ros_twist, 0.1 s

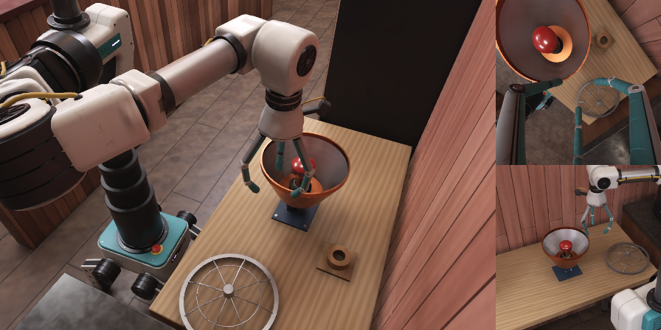R 544 -128 231, 0 1 -100, 18 -98 0, 74, tips 0 -44 200, 38 21 199, -37 22 200. Camera 665 -624 793, -24 66 -71, 94 35 0

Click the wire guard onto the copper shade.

twist: {linear: {x: -0.056, y: -0.219, z: -0.006}, angular: {x: 0.02, y: 0.02, z: 0.04}}
gripper: {position: 0.074}
thumb: {thumb_x: 0.000, thumb_y: 0.000, thumb_z: 0.000}
index: {index_x: 0.000, index_y: 0.000, index_z: 0.000}
middle: {middle_x: 0.000, middle_y: 0.000, middle_z: 0.000}
